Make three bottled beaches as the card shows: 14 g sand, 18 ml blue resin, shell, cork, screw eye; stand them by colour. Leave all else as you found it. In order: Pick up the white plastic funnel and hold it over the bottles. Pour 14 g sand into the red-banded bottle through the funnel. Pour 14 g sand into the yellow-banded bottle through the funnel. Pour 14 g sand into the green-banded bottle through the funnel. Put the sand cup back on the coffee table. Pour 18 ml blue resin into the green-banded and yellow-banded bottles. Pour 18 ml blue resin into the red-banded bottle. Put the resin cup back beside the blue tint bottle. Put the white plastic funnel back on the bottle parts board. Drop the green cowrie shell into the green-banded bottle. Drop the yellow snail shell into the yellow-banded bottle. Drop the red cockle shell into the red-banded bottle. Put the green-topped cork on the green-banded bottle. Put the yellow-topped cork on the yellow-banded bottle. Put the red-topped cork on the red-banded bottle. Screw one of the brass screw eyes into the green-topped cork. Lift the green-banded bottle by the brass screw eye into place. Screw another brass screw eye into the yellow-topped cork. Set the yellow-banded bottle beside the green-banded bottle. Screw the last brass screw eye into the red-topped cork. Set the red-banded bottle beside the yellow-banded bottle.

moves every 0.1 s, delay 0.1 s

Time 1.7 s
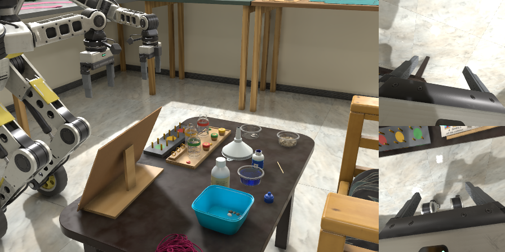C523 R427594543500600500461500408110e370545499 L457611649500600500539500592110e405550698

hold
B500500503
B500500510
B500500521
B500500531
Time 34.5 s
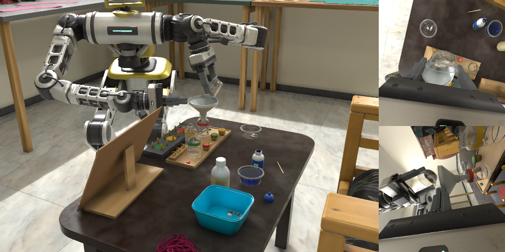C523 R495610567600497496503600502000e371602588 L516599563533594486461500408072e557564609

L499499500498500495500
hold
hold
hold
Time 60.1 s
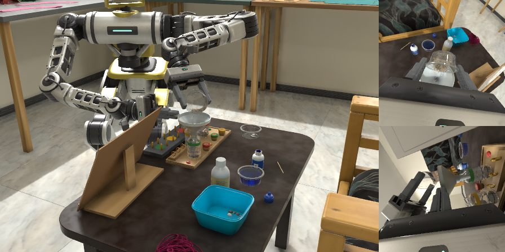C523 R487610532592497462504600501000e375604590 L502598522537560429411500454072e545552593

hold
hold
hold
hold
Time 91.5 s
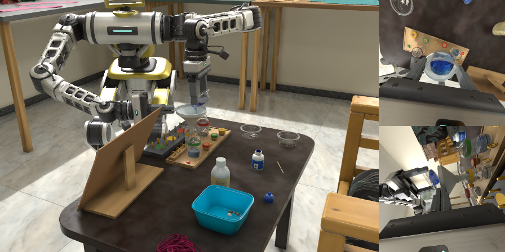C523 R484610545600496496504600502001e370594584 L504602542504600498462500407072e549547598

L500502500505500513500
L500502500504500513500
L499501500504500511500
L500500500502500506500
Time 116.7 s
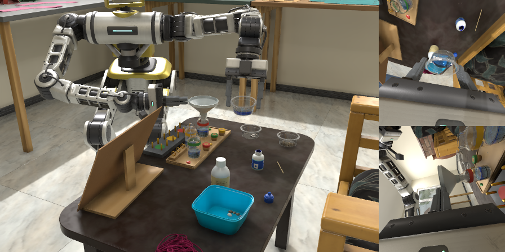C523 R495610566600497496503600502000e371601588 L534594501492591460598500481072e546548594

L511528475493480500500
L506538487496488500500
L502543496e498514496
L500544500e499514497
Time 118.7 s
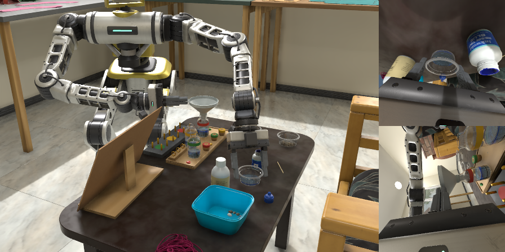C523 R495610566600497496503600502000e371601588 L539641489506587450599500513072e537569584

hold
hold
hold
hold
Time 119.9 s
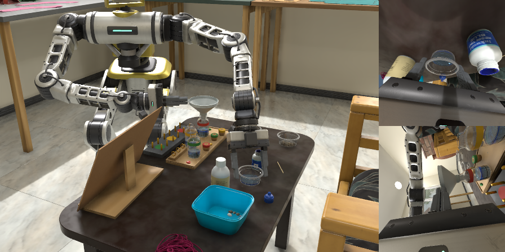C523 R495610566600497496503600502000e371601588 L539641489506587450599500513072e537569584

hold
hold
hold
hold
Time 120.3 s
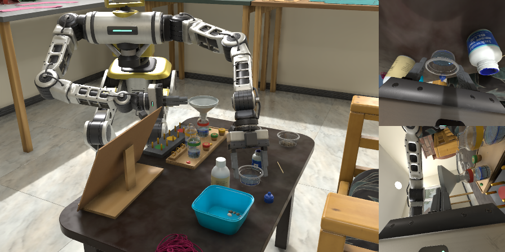C523 R495610566600497496503600502000e371601588 L539641489506587450599500513072e537569584

hold
hold
hold
hold
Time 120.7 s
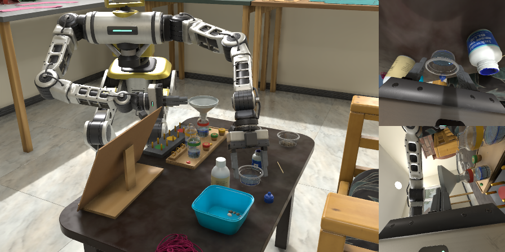C523 R495610566600497496503600502000e371601588 L539641489506587450599500513072e537569584

hold
hold
hold
hold
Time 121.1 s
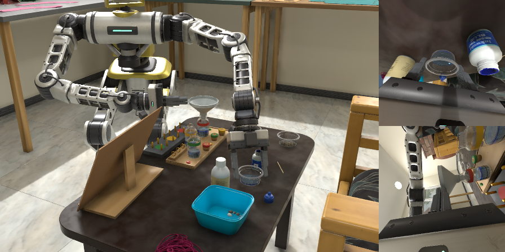C523 R495610566600497496503600502000e371601588 L539641489506587450599500513072e537569584

R500495500 L500500500500500500520
R500489500 L500499500
R500481499 L500492500
R499476498 L500482500
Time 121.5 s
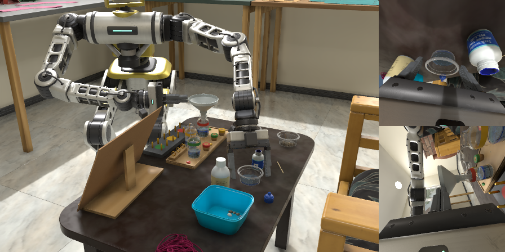C523 R495608567600497496503600502000e371600587 L539641489506587450599500513092e537568584

R499476491 L500467500500500499500
R499481481e500489494 L501455500e507476505
R499489472e505485492 L500447500e506473506
R499499466e508484492 L500444500500500500496
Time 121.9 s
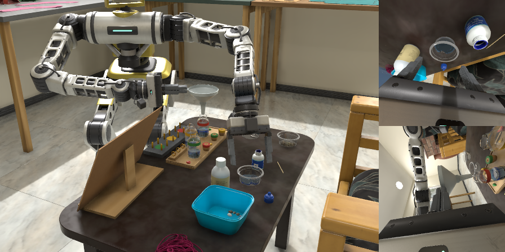C523 R495598562600497496503600502000e370594583 L539627489507586450599499513092e540561586

R499510470499500499500e511495497 L500443500
R499521478495500500500 L499443500500500500496
R499518487478501501500 L500443500
R500511496461502501500 L500443500501500500496
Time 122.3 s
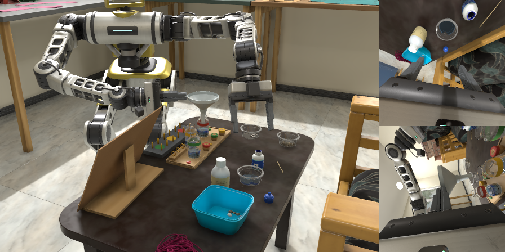C523 R494602549600497496503600499000e375591582 L539602489507586450599499513085e541551589

R500505500454502501500 L499443501501501500500
R500502500452502502500 L495446505502504499496e490476499
R500500500451502502500 L487460521505514497500
R500499500451502502500 L478475537508524495496
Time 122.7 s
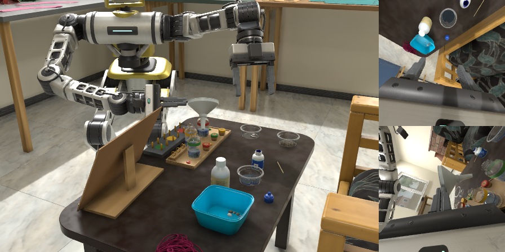C523 R494605548600497496500578437000e376596584 L538577490506587451600499510077e538542588

R500500500452502502500 L474490547510530494500
R500500500452501501500 L471498551510534495496
R500500501451501501500 L470502552509536497500
R500500501451502502500 L470502552508537498496e516504521
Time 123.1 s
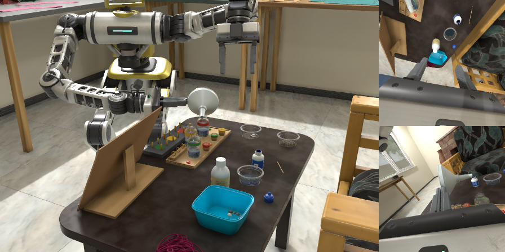C523 R494605548600497496496514401000e377601587 L527570510495593463594492467069e546539597

R500500500452502502500 L470502553507537499500e514504519
R500500499452502502500 L470502553506536501496e513507518
R500500500451502501500 L470503552504536503500e512509517
R500500500451501501500 L472505548503534504496
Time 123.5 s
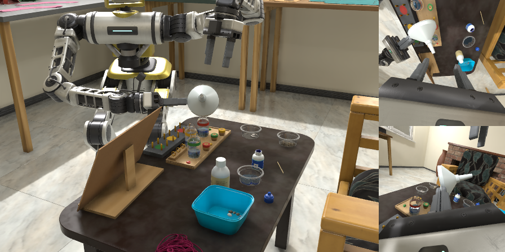C523 R494605548600497496495443418000e378605590 L514571533480596479562496422061e553542606

R500500500452502502500 L481511532502522503500
R500500500455502502500 L491516515501510502496
R500500500466501501500 L497512505501504501500
R500500500478501500500 L499504501501501500496
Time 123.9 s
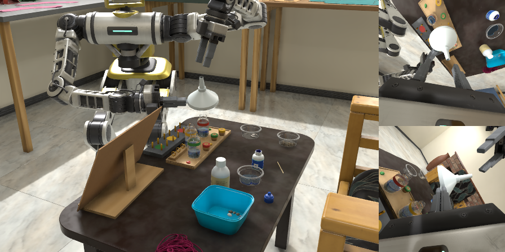C523 R494605548600497495496403477000e380609593 L506575547471595490532499405053e556546612

R500500500489501500500 L500501500500500500500
R500500500497500500500 L500501500500500500496
hold
hold
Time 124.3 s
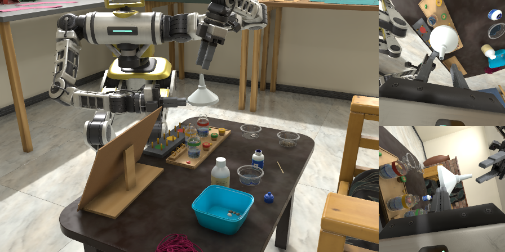C523 R494605549600497495497400498000e381611594 L506576547471595490530500405045e556547612

hold
hold
hold
hold
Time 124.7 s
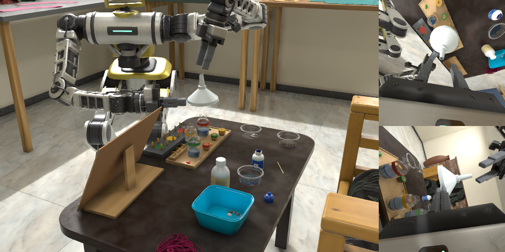C523 R494605548600497495496400498000e381611594 L506576547471595491531500405045e556546612

hold
L499504500500500501500
L499510501
L499517501
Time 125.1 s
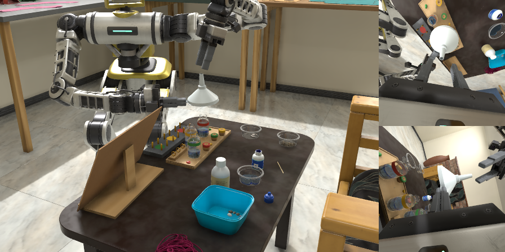C523 R494605548600497496496400498000e381611594 L506576547471595491531500405045e557547612

L499521500500499500496
L499521500
L500518500
L500513501
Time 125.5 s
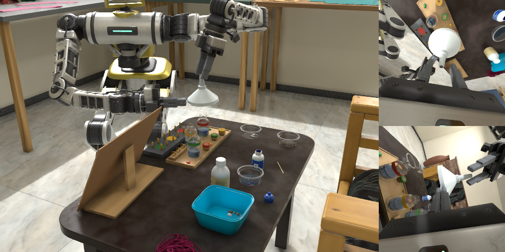C523 R494605548600497496497400498000e381611594 L505585548471595491531500405041e558550613

L500509500
hold
L500501500
L500500500500500501496
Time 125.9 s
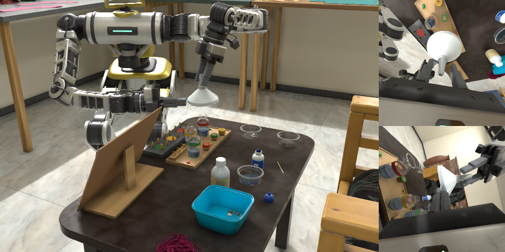C523 R494605548600497495497400498000e381611594 L505589548471595491531500405041e558551613

L500500500
L500500500500500500496
hold
L500499500500500500496
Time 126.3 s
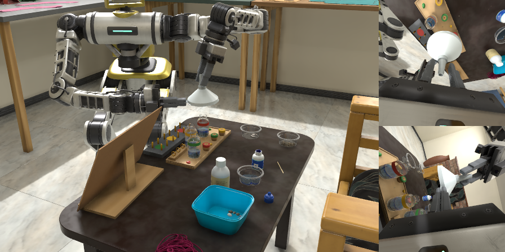C523 R494605548600497495496400498000e381611594 L505589548470595491531500405034e558551614

hold
L500500500500500500496
hold
L500500500500500500496
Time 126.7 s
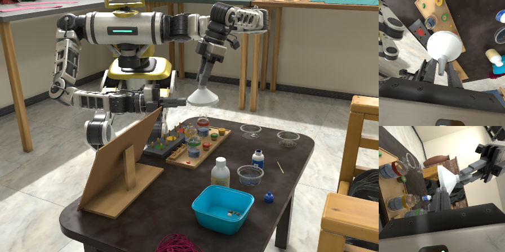C523 R494605548600497495496400498000e381611594 L505589548470595491531500405026e558551614

hold
L500500500500500500496
hold
L500500500500500500496
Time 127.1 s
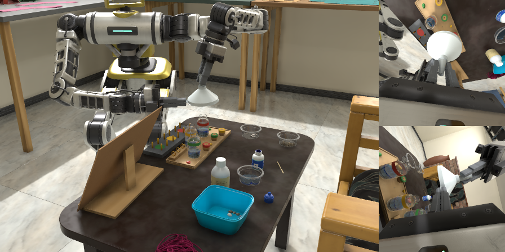C523 R494605548600497496496400498000e381611594 L505589548470595491531500405018e558551614

hold
L500500500500500500496
hold
L500500500500500500496
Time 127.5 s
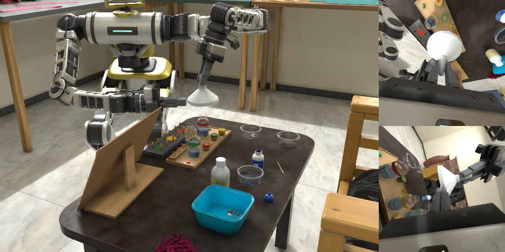C523 R494605548600497496496400498000e381611594 L505589548470595491531500405016e558551614

hold
hold
R500500500500500500530
hold
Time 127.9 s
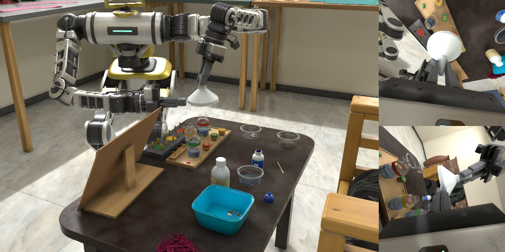C523 R494605548600497496496400498000e381611594 L505589548470595491531500405016e558551614

hold
hold
R497500500
R490500501
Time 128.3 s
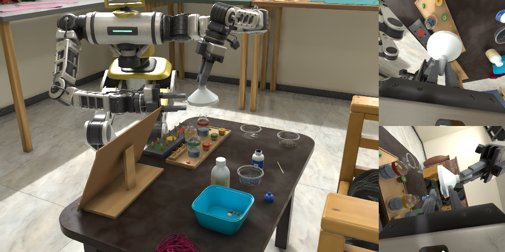C523 R494605548600497496497400498030e381611594 L505589548470595491531500405016e558551614

R478501501499500501500
R466501502497500503500
R456501504491499507500e456496503
R449501507484499513500
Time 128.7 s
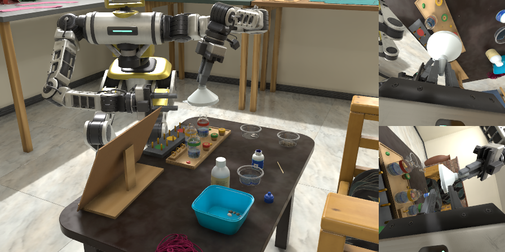C523 R485605549600499495499400500030e372611595 L505589548470595491531500405016e558551614

R445502509479498517500 L503503499500497500500
R443502510476495519500 L508509496499492499500
R443502511475493521500 L517519492499483499500
R442501511475492521500 L527528488500473500500
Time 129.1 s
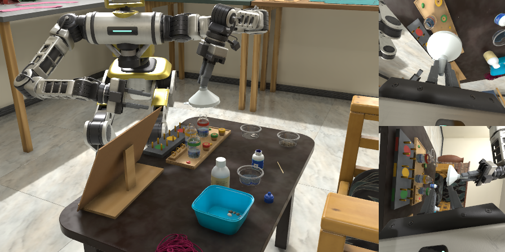C523 R461606553598521496522407529030e347601595 L507591547471595488537500407016e559552614

R442502510476490521500 L533534485500467501500
R442502510478488522500 L535536485499465500500
R441501510478486522500 L536537485499465499500e502505508
R440500510479484521500 L536536485500464500500
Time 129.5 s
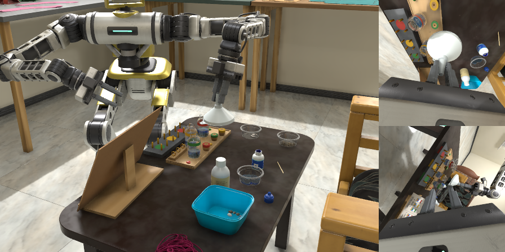C523 R435606558586550496541434563030e329587601 L520605541479595476575500434016e561557620

R440501510481482521500 L532535487500469500500
R440501511482481521500 L524537491500477500500
R439500510483479521500 L514533494499486500500
R439500510485478522500 L506526498499494499500
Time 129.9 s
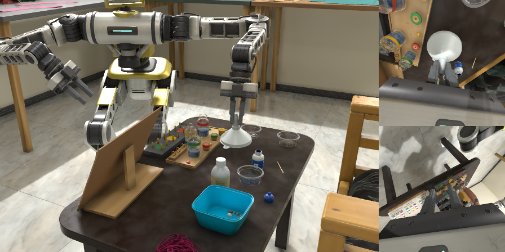C523 R409607563567574496537470588030e317577611 L534621535492595470597500474016e561559619

R439499511487477522500 L501517499
R438498510489476521500 L500510500
R438499510491476521500 L500504500
R438499510492475521500
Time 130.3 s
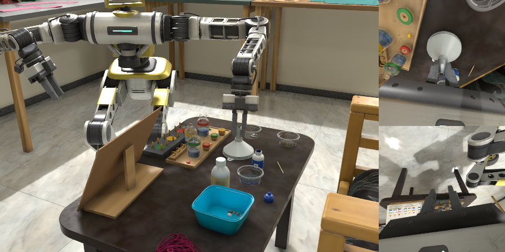C523 R382606568542591498510498599030e311570621 L536630534494595468598499479016e561560618

R438498510494474521500
R439497510496474520500
R448497508498478517500
R463498506500484513500
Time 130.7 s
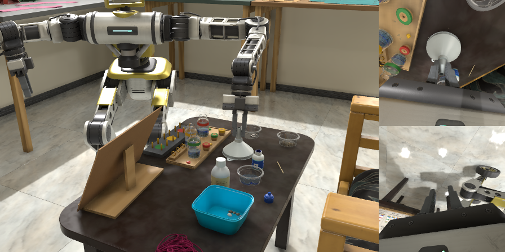C523 R355606573513599499472505596030e307566631 L536630534494595468598499479016e561560618

R479499503500491508500
R491499501500496504500
hold
hold
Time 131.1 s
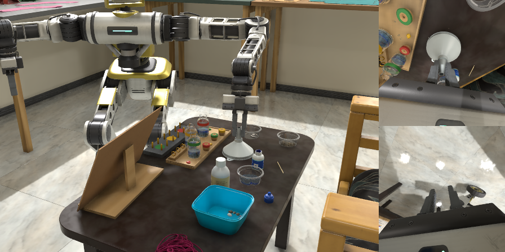C523 R344605575500600499456500590030e306564635 L536630534494595468598499479016e561560618

hold
hold
L500501500500500500524
hold
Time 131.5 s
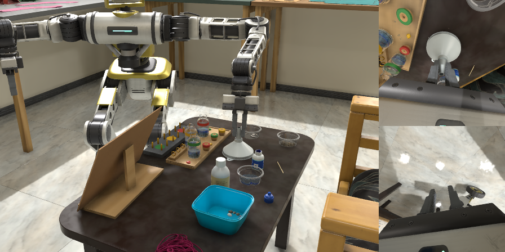C523 R344605575499600499456500590030e306565634 L536630534494595468598499479016e561560618

hold
L500500500
L500496500
L500489500
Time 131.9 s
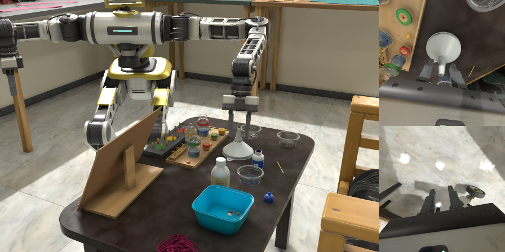C523 R344605575499600500456500590030e306565634 L536630534494595469598499479040e561560618

L498478502501500501500
L496466508503501500500
L490468521505502499500
L482485538508504498500
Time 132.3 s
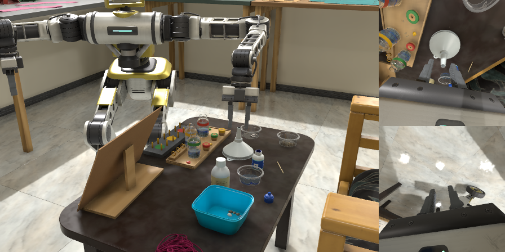C523 R344605575499600500456500590030e306565634 L535621536494595470598500478040e561559620

L477499549510506497496
L474504553511507496500
L474505554512507496496
L475506553512507497496
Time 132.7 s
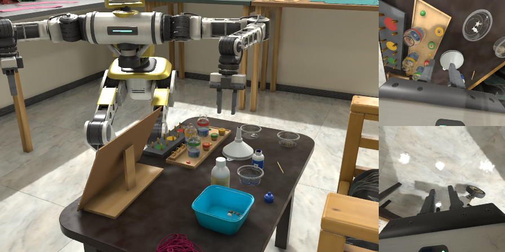C523 R344605575499600500456500590030e306565634 L525618556496599484596499471036e563560627

L478505546511505498496
L484503533508504499496
L491502520505503500496
L496502509502501500496
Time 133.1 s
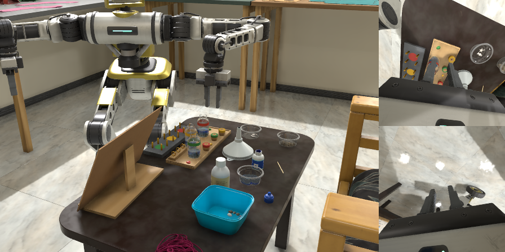C523 R344605575499600500456500590030e306565634 L516619575500600498593500462028e564561631

L499501502501500500496
L500500500501500500496
hold
L499502501500502500500
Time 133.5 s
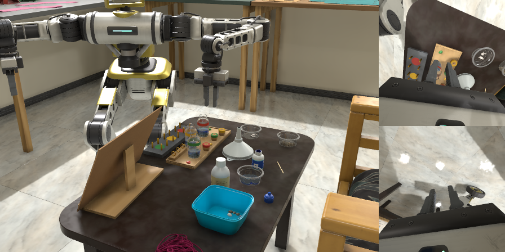C523 R344605575499600500456500590030e306565634 L516620577500600500592500462020e564561631

L500507502500507500500
L500515503500510500500
L500525503500511500500
L500533503500509500497
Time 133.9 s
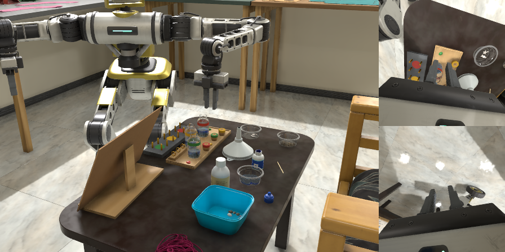C523 R344605575499600499456500590030e306565634 L516623578500600500589500454020e564562631

L500536502
L500533501499501500497
L500526500499501500497
L500518500
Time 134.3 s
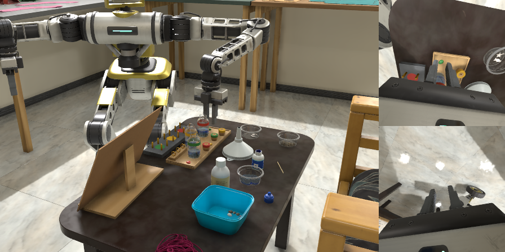C523 R344605575499600499456500590030e306565634 L516638579500600500584500446020e563563629

L501510500
L500505500
hold
hold
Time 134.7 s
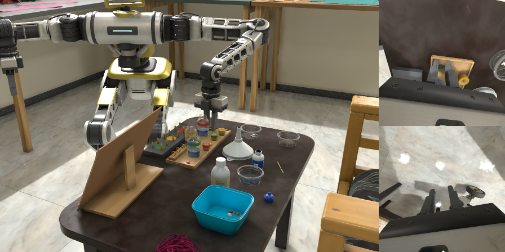C523 R344605575499600499456500590030e306565634 L516643579500600500584500446017e563563627

hold
hold
L500501500500499500497
hold
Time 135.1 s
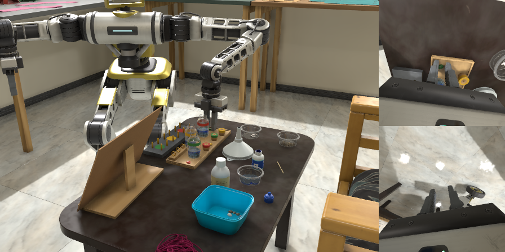C523 R344605575499600499456500590030e306565634 L516643579500600500584500446017e563563627

L500501500500500500497
hold
L500501500500500500497
hold
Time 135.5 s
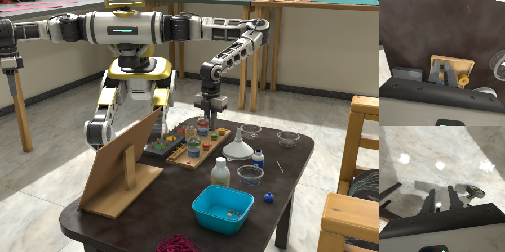C523 R344605575499600500456500590030e306565634 L516643579500600500584500446013e563563627

hold
hold
L500492500
L500480500
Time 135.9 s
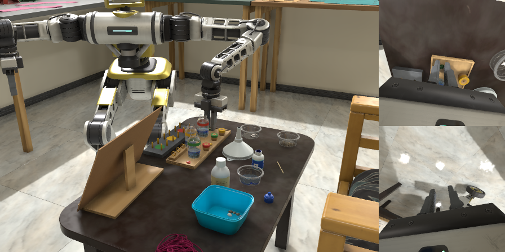C523 R344605575499600499456500590030e306565634 L516643579500600500584500446012e563563627

L500464500
L499454497
L495458482
L490469466
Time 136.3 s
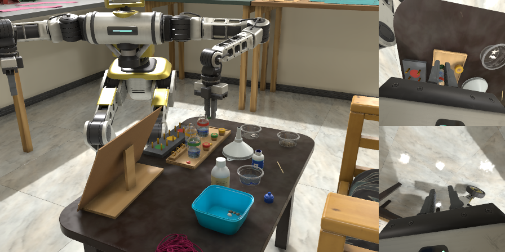C523 R344605575499600499456500590030e306565634 L515629578500600500584500446012e564562631

L486482453e487487452
L484492445e480485445
L484496442
L484497443
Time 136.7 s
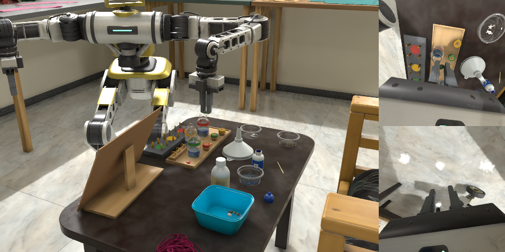C523 R344605575499600499456500590030e306564634 L510620559500600500584500446012e558557612

L484497444
L484497446
L488498458e473495470
L493500473e482497482
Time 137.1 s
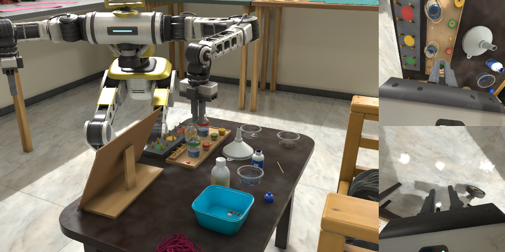C523 R344605575499600499456500590030e306565634 L502618534500600501584500446012e545555592

L497500486
hold
hold
L500500500
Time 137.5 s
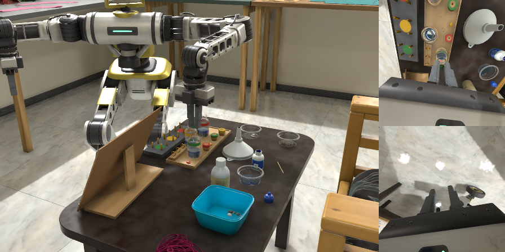C523 R344605575499600499456500590030e306565634 L500618527500600500584500446012e540554587

L500500500
L501503500
L501506501
L501509501
